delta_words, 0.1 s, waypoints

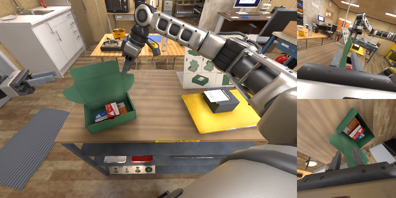R -96 277 432, -43 90 -7, -17 -15 -97, 34. L -367 259 360, 91 0 41, 40 -11 -91, 30. Base. Head -24 47. Camera 1337, 0 73 68, 100 0 0

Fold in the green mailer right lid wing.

R right 15 down 14 away 37 ccw 24 tipleft 8 L right 0 B500500500 E502500
